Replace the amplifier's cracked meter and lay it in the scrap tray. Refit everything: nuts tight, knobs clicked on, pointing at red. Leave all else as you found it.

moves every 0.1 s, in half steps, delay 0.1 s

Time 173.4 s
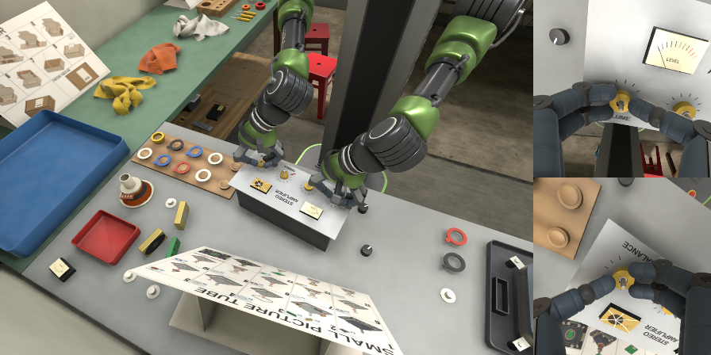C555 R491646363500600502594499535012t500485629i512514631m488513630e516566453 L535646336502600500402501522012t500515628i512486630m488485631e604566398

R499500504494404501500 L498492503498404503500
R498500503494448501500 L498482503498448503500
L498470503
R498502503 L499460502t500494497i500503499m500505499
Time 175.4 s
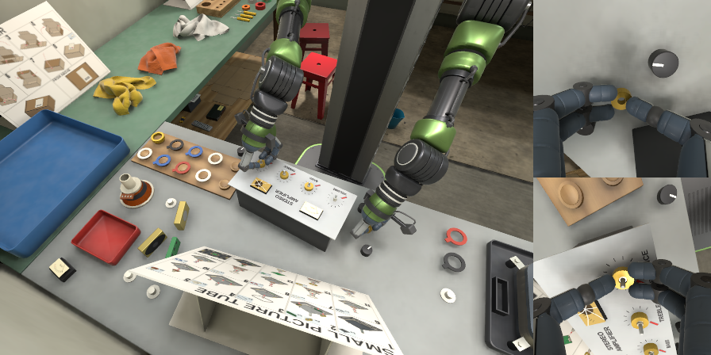C555 R491646363499600500570501571012t500485629i512514631m488513630e516566460 L559673327500600500418500442009t500512629i512487630m488486631e607566401

L499528504
hold
hold
Lt500495498
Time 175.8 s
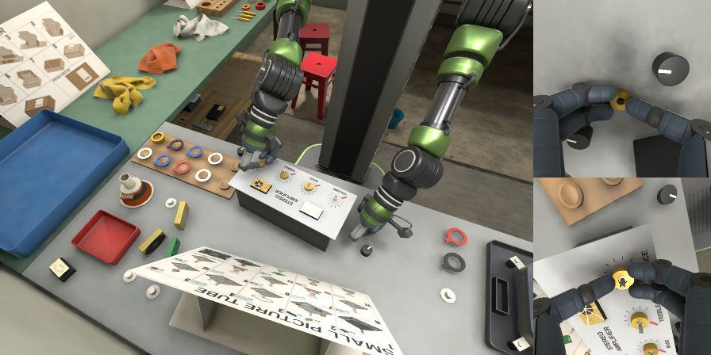C555 R491646364499600500570501571012t500485629i512514630m488513630e516566460 L559675327500600499418499442010t500512628i512486630m488485631e606566399

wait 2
R498502503500502497500t500502499i500497498m500497498 Lt500498499i500503499m500504498
R499502504500512497500t500499500i500499500m500499500 L499510504501502498500t500500499i500501500m500501500
R499502504500548497500t500499500i500502500m500502500 Lt500502500i500499500m500499500
R499502504498592499500t500497500i500503500m500503500 L499504504501500498500t500503501i500497500m500497501
R499502504498622499500t500497500i500505500m500504500 L499484504t500505502i500496500m500496501
